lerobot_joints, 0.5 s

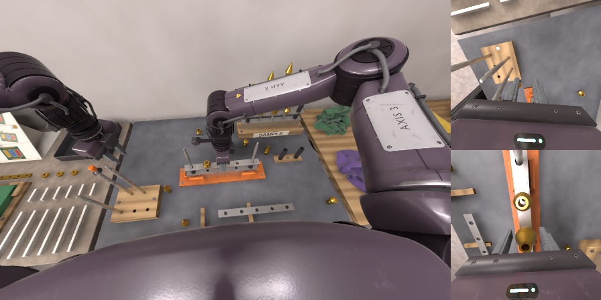R joints 101 15 -115 101 -66 7 85, 428 -26 972, -1 0 -100, 100 -1 -1, 57. L joints 136 62 -138 115 -76 16 -151, 428 324 1081, 0 -1 -100, 96 -29 0, 27. Torso joints 820. Base. Camera 126 -6 1518, 55 -6 -83, -11 -99 0
{"right_j1.pos": 100.6, "right_j2.pos": 15.2, "right_j3.pos": -114.7, "right_j4.pos": 100.6, "right_j5.pos": -66.4, "right_j6.pos": 6.7, "right_j7.pos": 84.7, "right_grip.pos": 52, "left_j1.pos": 136.4, "left_j2.pos": 61.7, "left_j3.pos": -138.1, "left_j4.pos": 114.7, "left_j5.pos": -76.1, "left_j6.pos": 15.8, "left_j7.pos": -150.9, "left_grip.pos": 25, "t1.pos": 820.0, "forward.pos": 0.0, "left.pos": 0.0, "turn_left.pos": 0.0}

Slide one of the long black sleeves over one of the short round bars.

{"right_j1.pos": 103.2, "right_j2.pos": 16.3, "right_j3.pos": -112.3, "right_j4.pos": 102.3, "right_j5.pos": -69.0, "right_j6.pos": 9.1, "right_j7.pos": 85.4, "right_grip.pos": 52, "left_j1.pos": 136.5, "left_j2.pos": 61.8, "left_j3.pos": -138.1, "left_j4.pos": 114.8, "left_j5.pos": -76.2, "left_j6.pos": 15.8, "left_j7.pos": -150.8, "left_grip.pos": 25, "t1.pos": 820.1, "forward.pos": 0.0, "left.pos": -0.1, "turn_left.pos": 0.0}
